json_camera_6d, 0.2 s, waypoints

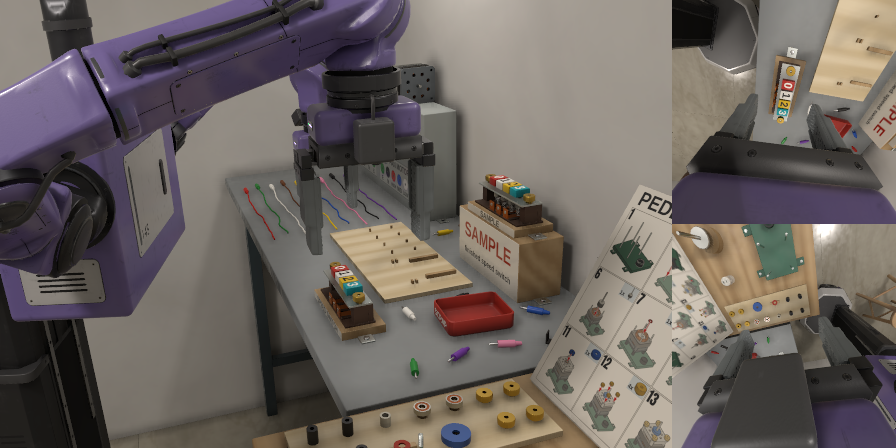R 31 7 642, 6 94 35, -97 13 -18, 94. L -12 -36 1120, 7 94 34, 96 -16 24, 70. Base. Camera 545, -6 -94 -35
{"right": {"position": [0.031, 0.007, 0.642], "rotation": [0.216, 0.327, -0.920, -0.975, 0.128, -0.183], "gripper": 0.094}, "left": {"position": [-0.012, -0.036, 1.120], "rotation": [-0.283, -0.311, 0.907, 0.957, -0.156, 0.244], "gripper": 0.070}, "base": [0.000, 0.000, 0.000]}

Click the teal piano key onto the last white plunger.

{"right": {"position": [0.031, 0.008, 0.641], "rotation": [0.216, 0.326, -0.920, -0.975, 0.128, -0.183], "gripper": 0.094}, "left": {"position": [-0.020, -0.053, 1.132], "rotation": [-0.272, -0.319, 0.908, 0.960, -0.148, 0.236], "gripper": 0.070}, "base": [0.000, 0.000, -0.001]}
